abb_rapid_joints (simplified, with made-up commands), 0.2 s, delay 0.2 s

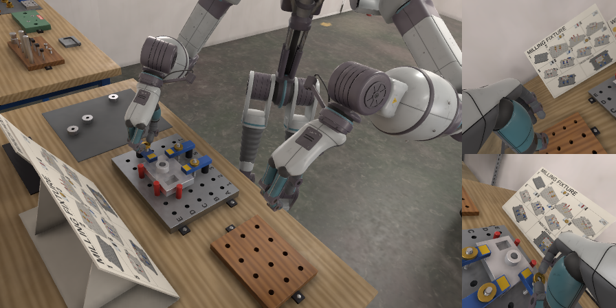R joints -12 23 23 138 20 -83 19, 409 -430 90, 6 0 -100, 94 -33 5, 9, tips 25 36 133, 26 76 135, 9 56 79. L joints 69 25 -61 103 53 -75 22, 666 -85 227, 0 0 -100, -71 71 0, 28, tips 22 -34 153, 34 -82 155, 9 -82 154. Torso joints 563. Camera 1188 -231 755, -76 4 -64, -4 99 12
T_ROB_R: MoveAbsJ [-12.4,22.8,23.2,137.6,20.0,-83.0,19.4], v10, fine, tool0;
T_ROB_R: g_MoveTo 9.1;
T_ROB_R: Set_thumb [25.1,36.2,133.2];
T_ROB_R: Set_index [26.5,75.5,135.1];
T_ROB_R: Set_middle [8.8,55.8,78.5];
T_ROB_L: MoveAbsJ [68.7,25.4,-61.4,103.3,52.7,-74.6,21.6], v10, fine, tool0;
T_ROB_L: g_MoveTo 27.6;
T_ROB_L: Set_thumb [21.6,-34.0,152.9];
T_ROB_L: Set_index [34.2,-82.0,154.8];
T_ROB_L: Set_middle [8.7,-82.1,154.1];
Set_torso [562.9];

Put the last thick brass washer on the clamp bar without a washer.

T_ROB_R: MoveAbsJ [-12.7,22.5,23.1,137.1,19.7,-82.3,19.3], v20, fine, tool0;
T_ROB_R: g_MoveTo 0.0;
T_ROB_R: Set_thumb [26.1,49.1,127.5];
T_ROB_R: Set_index [28.7,62.0,128.0];
T_ROB_R: Set_middle [8.8,55.8,78.4];
T_ROB_L: MoveAbsJ [68.7,25.3,-61.4,103.2,52.7,-74.6,21.5], v20, fine, tool0;
T_ROB_L: g_MoveTo 27.5;
T_ROB_L: Set_thumb [21.7,-34.1,152.9];
T_ROB_L: Set_index [34.2,-81.9,154.9];
T_ROB_L: Set_middle [8.7,-82.0,154.2];
